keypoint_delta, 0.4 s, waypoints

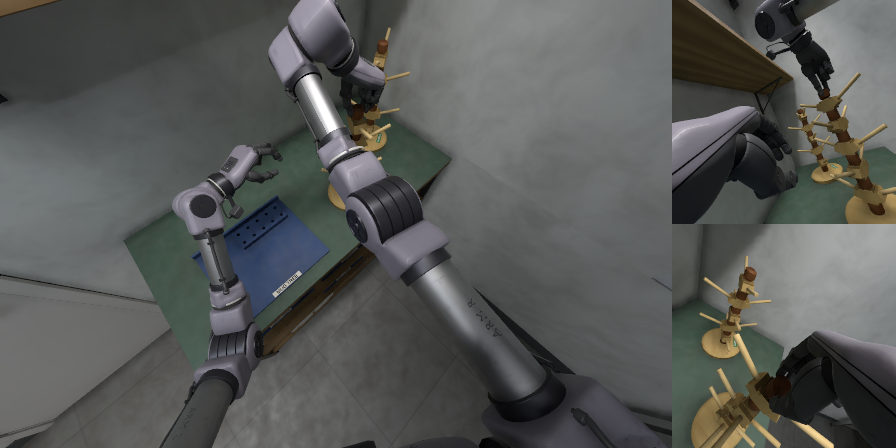R 55 372 506, 0 100 0, 84 0 54, 24, tips 15 26 124, 22 65 126, 5 65 126, -12 43 56, -28 40 51. L -164 472 411, 55 66 51, -25 71 -66, 22, tips 15 -28 124, 22 -66 125, 5 -66 125, -11 -40 66, -27 -38 59. Base. Camera 752, 0 90 44, 100 0 0

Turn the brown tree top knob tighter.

R499501500496500497504500503t500499500i500501500m500501500r500500500l500500500 L500500500498503498501496504t500500500i500501500m500500500r500499499l500500500 B500500500
